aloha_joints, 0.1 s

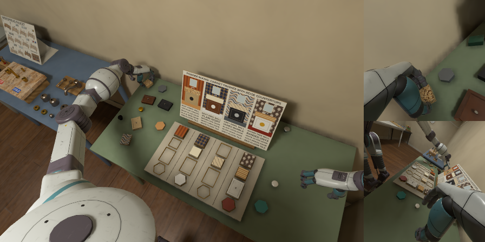R joints 94 80 -86 100 122 -69 -74, 567 -440 202, -1 -1 -100, 7 100 -1, 70, tips 22 12 153, 34 103 155, 9 103 154. L joints 78 51 -64 44 96 -46 -35, 858 622 44, 0 0 -100, -97 26 0, 44, tips 22 -26 153, 33 -90 154, 9 -90 154. Torso joints 521. Base. Camera 160 -197 1143, 41 35 -84, 49 -86 -13
[1.354, 0.890, -1.124, 0.765, 1.683, -0.801, -0.606, 0.37, 0.022, -0.026, 0.153, 0.033, -0.090, 0.154, 0.009, -0.090, 0.154, 1.642, 1.391, -1.494, 1.747, 2.122, -1.213, -1.295, 0.59, 0.022, 0.012, 0.153, 0.034, 0.103, 0.155, 0.009, 0.103, 0.154, 0.521, 0.000, 0.000, 0.000]

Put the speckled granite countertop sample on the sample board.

[1.360, 0.951, -1.122, 0.889, 1.662, -0.836, -0.562, 0.24, 0.025, -0.059, 0.144, 0.032, -0.072, 0.150, 0.008, -0.073, 0.149, 1.642, 1.391, -1.494, 1.748, 2.122, -1.212, -1.295, 0.60, 0.022, 0.012, 0.153, 0.034, 0.104, 0.155, 0.009, 0.103, 0.154, 0.521, 0.000, 0.000, 0.000]
